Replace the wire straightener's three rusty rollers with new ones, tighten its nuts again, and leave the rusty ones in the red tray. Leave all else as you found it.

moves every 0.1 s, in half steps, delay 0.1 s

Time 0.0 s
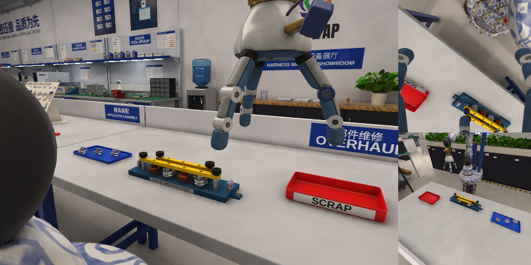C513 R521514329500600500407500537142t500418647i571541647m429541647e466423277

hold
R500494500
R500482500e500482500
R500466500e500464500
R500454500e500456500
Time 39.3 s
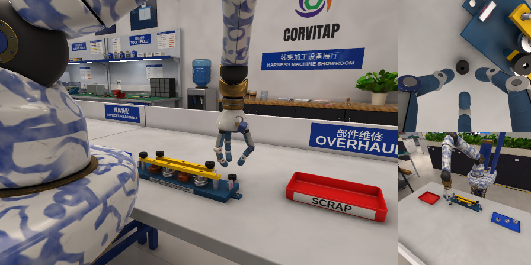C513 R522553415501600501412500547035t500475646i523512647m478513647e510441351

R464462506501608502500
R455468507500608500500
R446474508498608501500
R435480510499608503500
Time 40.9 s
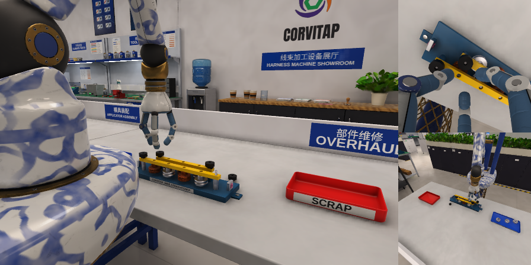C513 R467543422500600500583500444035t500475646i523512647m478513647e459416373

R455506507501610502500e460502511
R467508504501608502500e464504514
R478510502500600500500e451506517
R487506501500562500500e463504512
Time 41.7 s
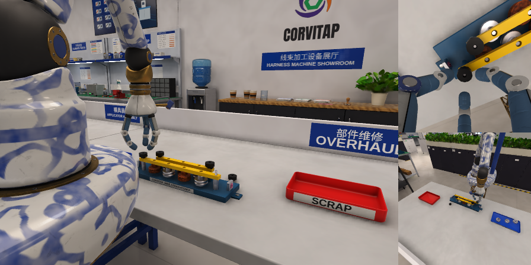C513 R457546424499600500498500400035t500475646i523512647m478513647e444417378

R499512498
R499524498500500500500e489514519
R499528498e485516521
R500522500e490514518
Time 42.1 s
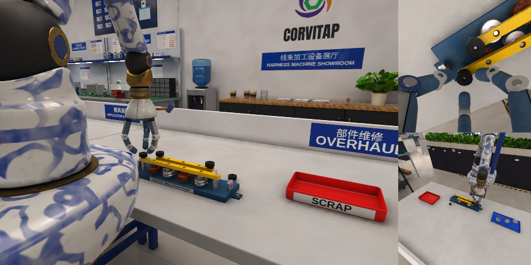C513 R456549423499600500498500400035t500475646i523512647m478513647e444419380

R502512499e496508509
Re499502503
R499500498
hold
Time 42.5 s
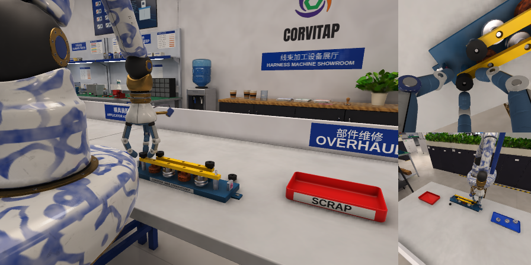C513 R456552423499600500498500400035t500475646i523512647m478513647e442420382

Rt500502501i497499500m503498500
R500500500500498500500t500504501i495498500m505497500
Rt500505500
Rt500506500i495497500m505497500e489502502
R500500500500502500500t500506500i495497500m505497500
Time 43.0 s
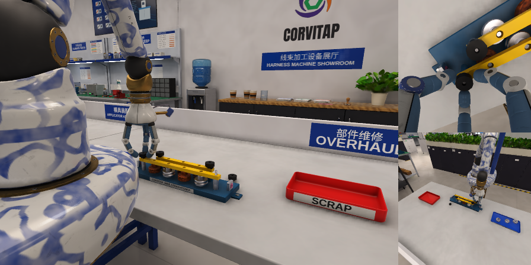C513 R456552423499600500498500400027t500478647i519511647m481510647e442420382

R500500500500500500500t500506500i495497500m505497500
R500500500500496500500t500504498i495497497m505497497
R500500500500494500500t500511494i485492491m515491491
R500500500500486500500t500518489i477487484m524486484
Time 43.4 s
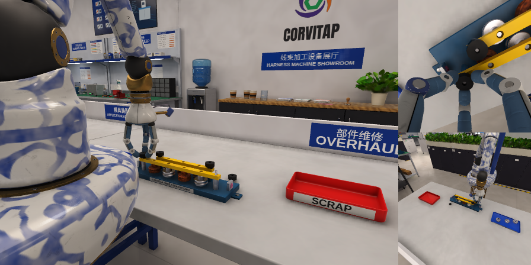C513 R456552423499600500499500400021t500482648i516510648m484509648e441421382

R500500500500448500500t500521489i475485483m526485483
R499498498500406500500t500520489
R499498498500384500500m526486483
R499498498500380500500i476487485
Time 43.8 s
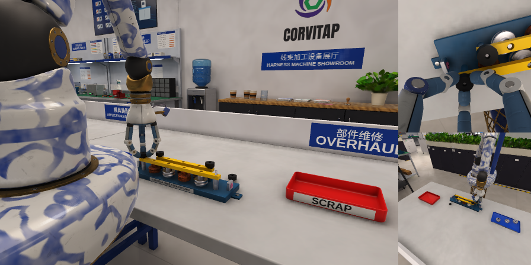C513 R456552423499600500536500407018t500483646i515508646m484508647e444420382

R499498498500380500500
R499498498500382500500
R501498497500382500500
R502498499500380500500
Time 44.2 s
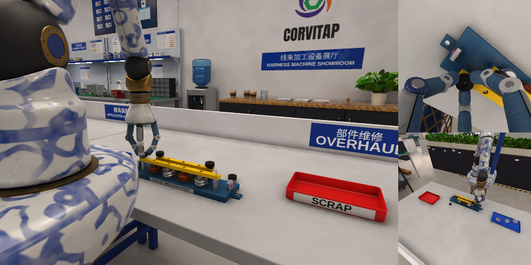C513 R456552424500600500595500470018t500483646i515508646m485509647e451420381

R502498499500380500500
R502498499500382500500e544504491
R502498499498382501500
R502498499498382501500
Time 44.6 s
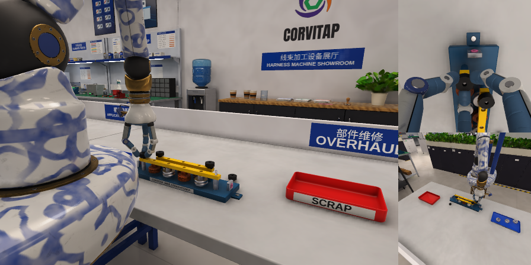C513 R456552423500600500583500556018t500483646i515508646m485509647e459420379

R502498499500382500500i475488485m525485483
R502498499500384500500
R502498499500384500500
R502498499498382501500
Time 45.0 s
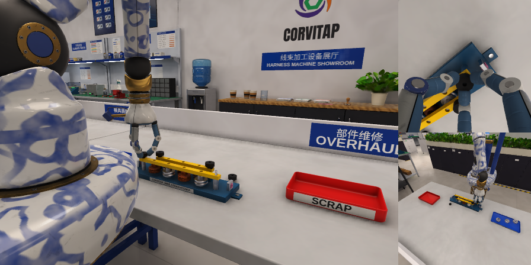C513 R456552423500600500508500600018t500483646i515509646m484509647e467422378

R503498501498382501500
R501498502500382500500
R500498500500382500500e547518492
R501498502500382500500
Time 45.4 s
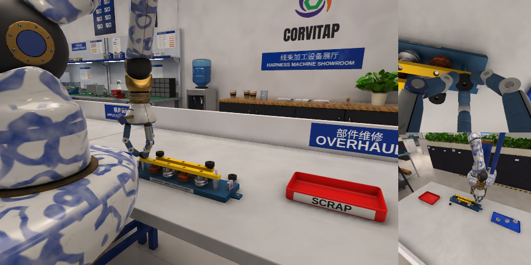C513 R456551423500600500428500569018t500483646i515509646m484508647e475425377

R501498502500382500500
R500498500500382500500
R500498500500382500500
R498498501500382500500
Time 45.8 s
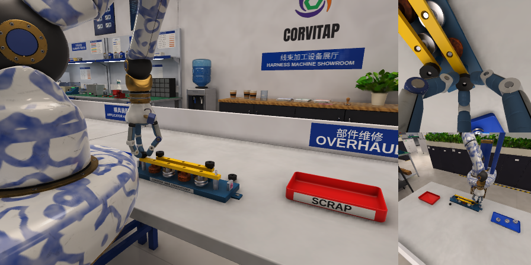C513 R457551423500600500401500487018t500483646i514509646m484508647e485429375

R498498501500382500500e543532494
R498498501500382500500
R497498499500380500500
R497498499500380500500
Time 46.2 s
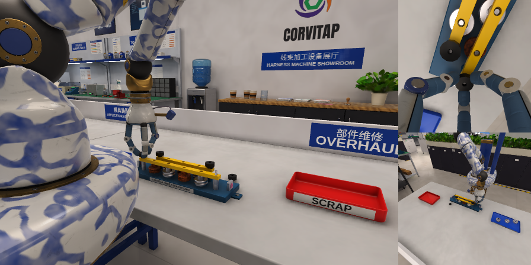C513 R457551424500600500447500415018t500483646i514509646m484508647e494436374

R497500499498380501500e542542492
R499498498500390500500
R499498498500430500500t500519490i476487484m526487482e523524495
hold
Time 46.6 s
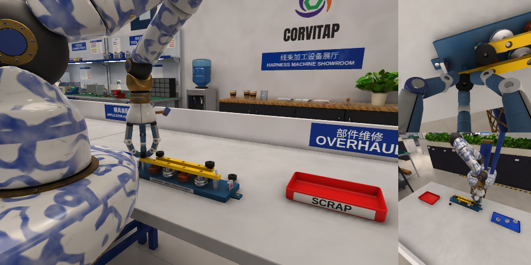C513 R457551424500600500531500405018t500483646i514509646m484508647e502443372

hold
hold
R498498497500502500500t500510496i487493494m514493493
R498498497500506500500t500501500i499500500m500500501
R499498498500510500500t500499500i500501500m499500500
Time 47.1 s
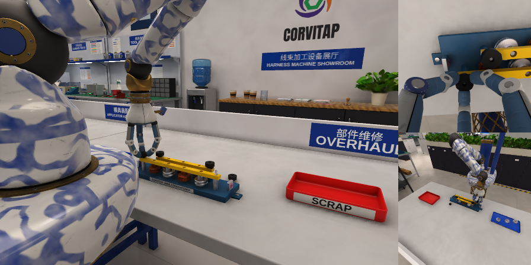C513 R457551424501600500541500409018t500483646i515508646m484508646e503444372

R499498498500518500500t500499499i501501499m499501499
R499500498500556500500t500499499i501501499m498501499
R499500498500598500500t500498499i501501499
R500500500500616500500t500496500i502502500m496502500e474472504
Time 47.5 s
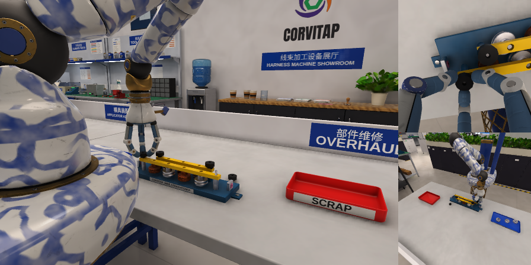C513 R457551423501600500521500402024t500480646i517510647m482510646e501442372

R500498500501618502500m497501500
R500498500500618500500t500498500i502501500m498501500
R500500500500618500500
R500500500500618500500i501500500m500501500
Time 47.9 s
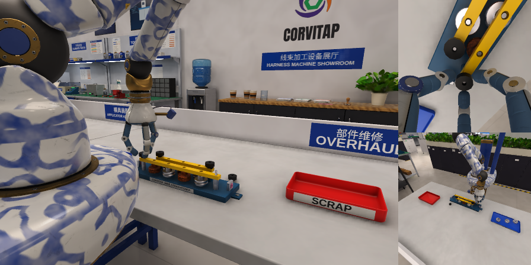C513 R457551423500600500438500422030t500477646i519511647m479511646e494436373

R502498499500618500500e467476504
R500498500500618500500
R500500500500620500500
R500500500500618500500
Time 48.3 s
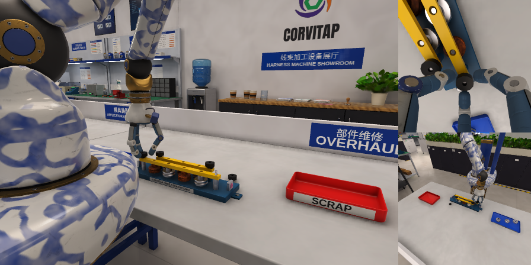C513 R457551423500600500400500499030t500477646i520511646m479512646e486430375

R500498500500618500500
R500498500500618500500
R500500500500618500500
R500500500500618500500
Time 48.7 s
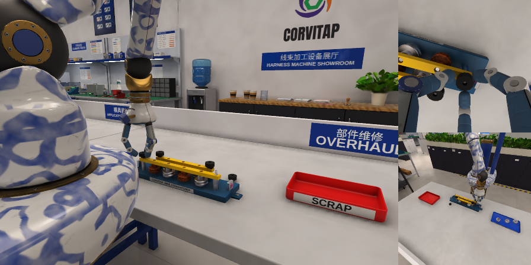C513 R457551423500600500436500577031t500477646i520511646m479512646e477425376

R500498500500616500500e467488504
R500498500500616500500
R500500500500616500500
R500500500500618500500
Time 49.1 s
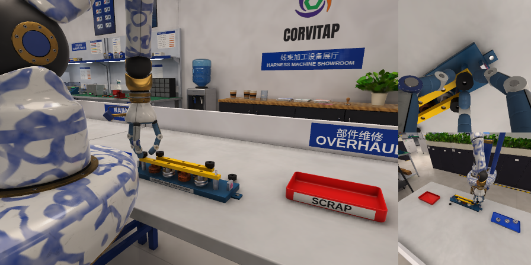C513 R457551423500600500520500598031t500477646i520511646m479512646e468422378

R500500500500618500500
R500498500502618499500
R500498500502618499500
R499500498500616500500e472496504
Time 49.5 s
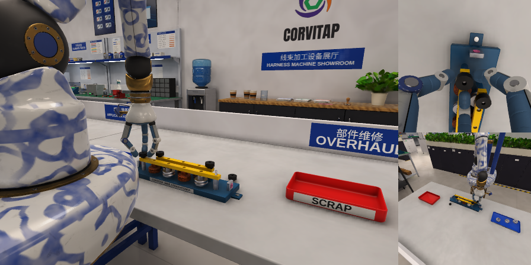C513 R456551424500600500589500546031t500477646i520511646m479512646e460420379

R500500500500618500500
R502500499500618500500
R500500500500618500500
R500500500500616500500
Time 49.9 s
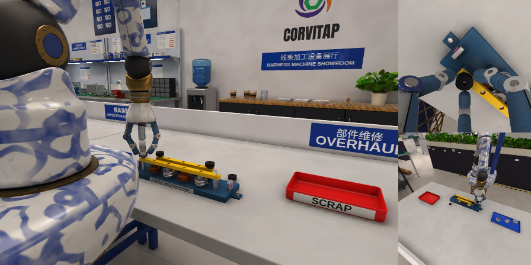C513 R456551423499600500592500460031t500477646i520511646m479512646e453420380

R500500500500616500500
R500500500500618500500
R500500500499608498500
R500498500499568498500
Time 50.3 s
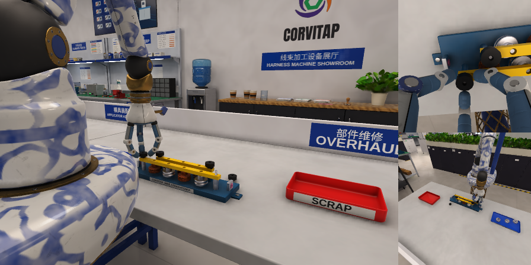C513 R456551423499600500527500404031t500477646i520511646m479512646e445420381

R499498498500524500500
R502500499500504500500
hold
R500500500
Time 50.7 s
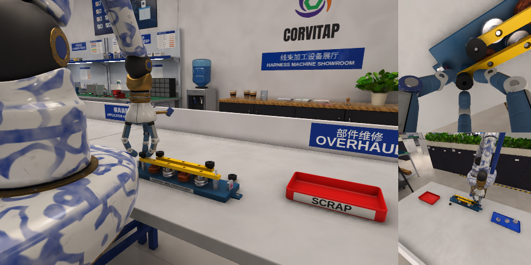C513 R456551423499600500497500400031t500477646i520511646m479512646e442420382

Rt500502500i498499500m502499500
R499500498500502500500t500504500i496498500m504498500
hold
Rt500504500i496498500m504498500e489502502
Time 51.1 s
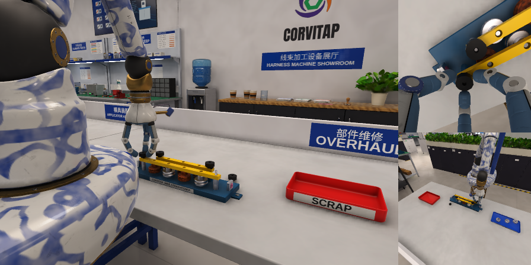C513 R456551423499600500496500400027t500478646i518511646m480511647e442420382

R500500500500496500500t500504500i496498500m504498500
R500500500500494500500t500499500i498499500m501500500
R500500500500486500500t500505498i492495496m507496497
R500500500500448500500t500511494i485491491m515491491
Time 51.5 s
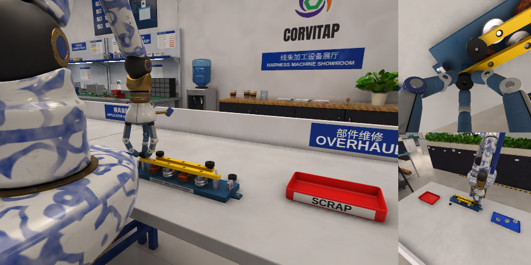C513 R456551423499600500498500400022t500481647i516510647m483510647e441420382

R500500500500404500500t500516492i480488487m520489488
R500500500500384500500
R500498500500382500500i482487488
R500498500500382500500m520492489
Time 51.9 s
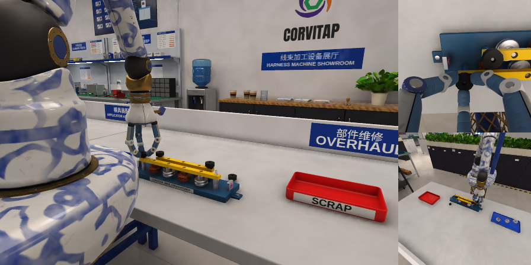C513 R456552423500600500555500417019t500482645i514510646m484508646e445420382

R500498500500382500500
R500498500500382500500
R500498500498382501500
R500498500498380501500
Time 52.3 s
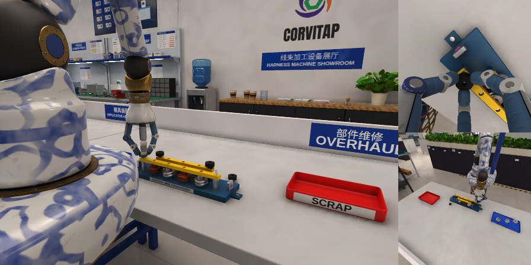C513 R456551423500600500600500490019t500482645i514509646m484508646e452420380

R500498500501382502500
R499498498501382502500e544504491
R499498498500382500500
R500498500498382501500
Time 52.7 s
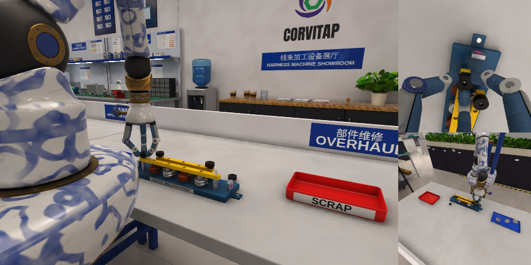C513 R456551423500600500570500572019t500482645i514509646m484508646e460420379

R499500498498382501500
R499500498500380500500
R499498498500382500500
R499498498500384500500
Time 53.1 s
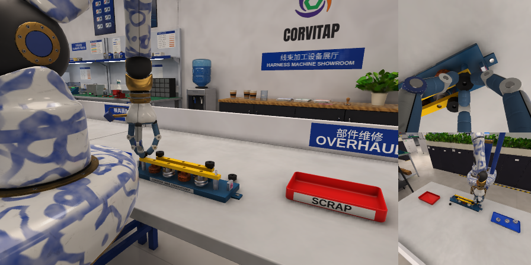C513 R457551423500600500487500599019t500482645i514509646m484508646e468422378

R499498498500382500500e545516493
R499500498499382498500i482486488m520493489
R501500497499380498500
R501498497498380501500
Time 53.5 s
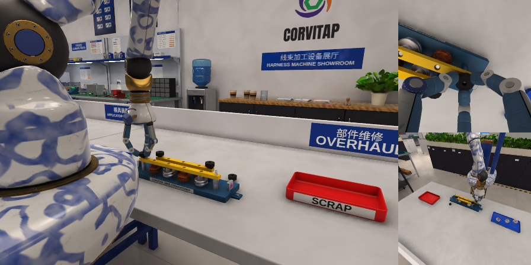C513 R457551424500600500415500553019t500482645i514509646m484508646e477425376

R501498497498380501500
R501500497500380500500
R499500498500382500500e544528491
R501498497500380500500
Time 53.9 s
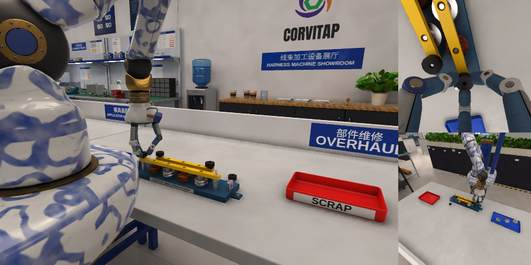C513 R457551424500600500406500467019t500482645i515509646m485509646e486430375

R501498497500380500500
R501500497500382500500
R502500499498382501500
R500500500500382500500e543544494
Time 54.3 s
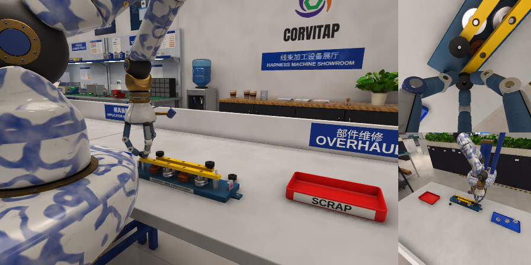C513 R457551423500600501468501405019t500482646i515508646m485509646e495436373

R500500500500388500500
R500498500500430500500
R500500500500476500500
R500500500500496500500e506506498
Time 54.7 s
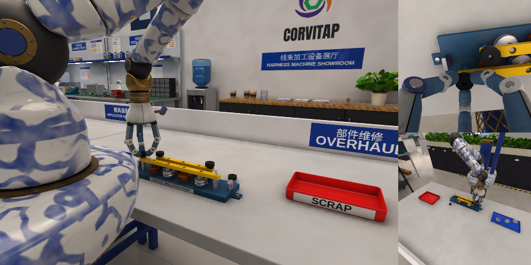C513 R457551423500600500540500408019t500482645i515509646m485509646e502443372

hold
hold
R500498500500504500500t500510495i486490491m514494492
R500498500500506500500t500504499i495496498m505498498
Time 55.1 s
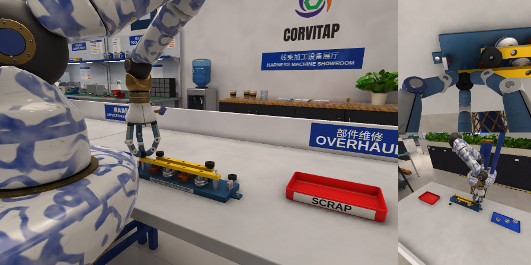C513 R457551423500600500541500409019t500482645i515508646m485509646e502444372

R500498500500508500500t500499500i500501500m499500500
R500498500500518500500t500499500i501501500m499501500
R500500500500556500500t500498500m499501500
R502500499500596500500t500498500i501501500m498501500
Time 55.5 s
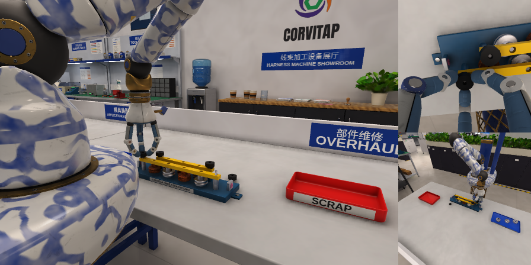C513 R457551423500600500534500406023t500480646i517509647m484510646e502443372

R499500498500614500500i501501500e474472504
R499500498500618500500
R500500500500618500500i502501500
R500498500500618500500m499500500
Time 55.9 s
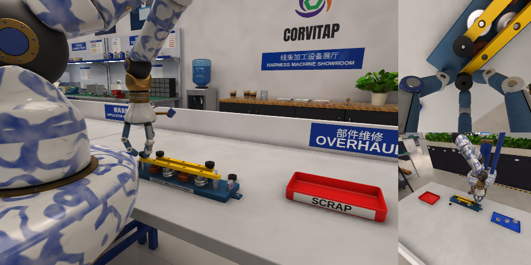C513 R457551423500600500457500410026t500478646i518510647m482511646e496437373

R500498500500618500500t500499500
R500498500500620500500i501501500m498501500e464474506
R500498500500618500500
R500500500500616500500t500499500
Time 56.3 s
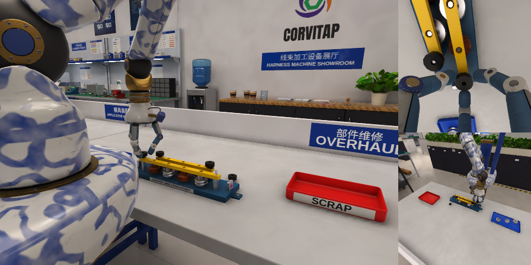C513 R457551423500600500403500477028t500478646i520511647m481511646e488431374

R500500500500618500500
R500498500500620500500
R500498500500618500500
R500500500500618500500e464486506
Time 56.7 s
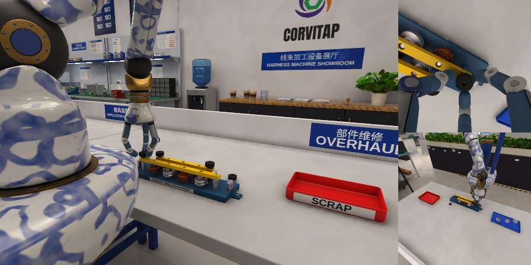C513 R456551423500600500421500561030t500477646i520512647m480512646e478425376

R500500500500618500500
R502498499500618500500
R500500500500618500500
R500500500500618500500
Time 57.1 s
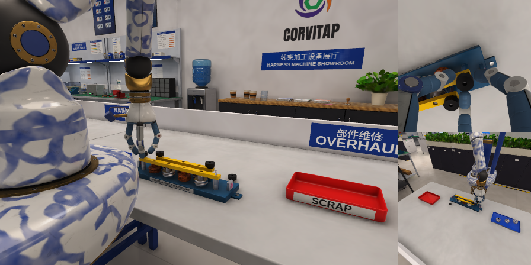C513 R456551423500600500497500600030t500477646i520512647m480512646e470422377

R500500500500616500500
R500498500500618500500
R500498500500618500500e469494503
R500500500500616500500
